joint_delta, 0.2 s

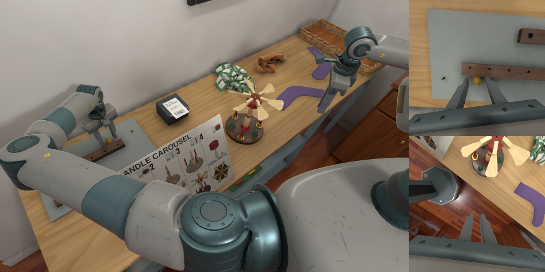R joints 95 55 -89 122 -84 97 10, 497 -288 296, -4 -7 -100, 85 -53 0, 19. L joints 67 58 -85 72 -97 72 -125, 627 535 44, 0 0 -100, -65 76 0, 50. Torso joints 815. Base. Camera -1 299 885, 57 -17 -80, -18 -98 9

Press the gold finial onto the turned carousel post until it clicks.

L500500500498501501498463 B500500500
